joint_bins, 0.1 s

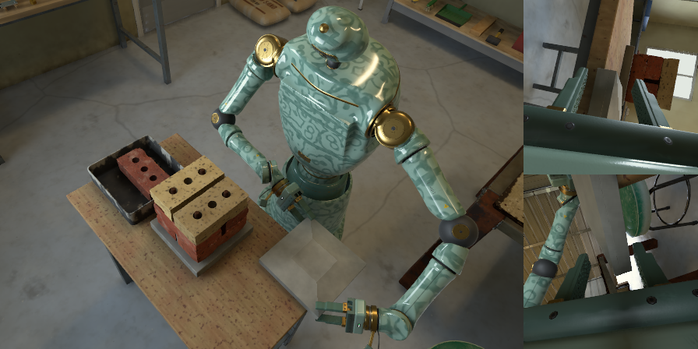R joints 47 18 -83 107 -145 19 76, 340 176 741, 7 97 -24, 1 -24 -97, 55. L joints 57 71 -81 71 -8 66 -65, 543 394 738, 56 -80 -22, 2 -25 97, 58. Torso joints 185. Base. Camera 959 447 1762, -49 -39 -78, -70 71 9

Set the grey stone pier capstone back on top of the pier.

127 129 128 129 127 127 128 54 128 129 128 129 128 127 128 51 128 128 128 128
